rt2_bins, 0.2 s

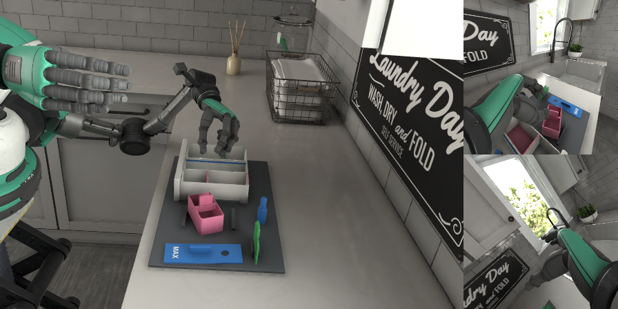R 448 -261 1345, 90 41 -17, 44 -87 21, 96, tips 15 -12 123, 21 106 124, 4 106 125, -13 107 122, -28 104 102. L 570 41 1081, -14 -70 -70, -83 47 -30, 30, tips 15 -24 124, 24 -69 125, 6 -69 125, -10 -40 66, -21 -39 60. Base. Camera 619 -796 1521, 0 88 -47, 100 4 7

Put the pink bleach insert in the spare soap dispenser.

0 128 128 128 128 128 128 0 128 128 128 128 128 128 128 128 128 128 128 128 128 128 128 128 116 120 145 127 105 175 128 128 128 128 128 128 128 128 128 128 128 128 128 128 128 128 128 128
